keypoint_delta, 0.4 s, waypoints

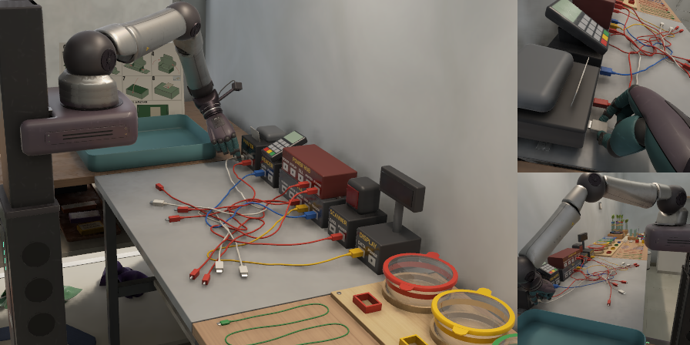R -36 765 2133, 38 91 14, 24 5 -97, 1, tips 10 38 123, 15 63 125, 7 45 63, -10 43 56, -22 42 51. Base. Camera 799, 1 36 93, 100 -4 0

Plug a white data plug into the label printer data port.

R500500499503500497501500506t504514494i503483494m500500500r500500500l500500501 B500500500
